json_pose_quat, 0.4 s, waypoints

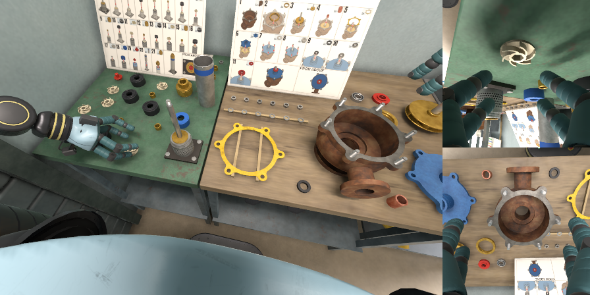R 402 -299 1121, 0 0 -100, 0 100 0, 112, tips 19 -66 131, 19 66 131, -19 66 131, -19 -66 131. L 343 333 869, 38 -56 -74, 82 57 -1, 52, tips 19 34 131, 19 -34 131, -19 -34 131, -19 33 131. Base. Camera 119 15 1290, 52 11 -85, 21 -98 0
{"right": {"position": [0.402, -0.299, 1.121], "rotation": [0.001, 0.000, -1.000, 0.000], "gripper": 0.112, "thumb": [0.019, -0.066, 0.131], "index": [0.019, 0.066, 0.131], "middle": [-0.019, 0.066, 0.131], "ring": [-0.019, -0.066, 0.131]}, "left": {"position": [0.343, 0.333, 0.869], "rotation": [0.318, 0.430, 0.828, -0.170], "gripper": 0.052, "thumb": [0.019, 0.034, 0.131], "index": [0.019, -0.034, 0.131], "middle": [-0.019, -0.034, 0.131], "ring": [-0.019, 0.033, 0.131]}, "base": [0.000, 0.000, 0.000]}

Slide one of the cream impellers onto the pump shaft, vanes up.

{"left": {"position": [0.343, 0.334, 0.843], "rotation": [0.317, 0.430, 0.828, -0.170], "thumb": [0.019, 0.033, 0.131], "middle": [-0.019, -0.035, 0.131]}}
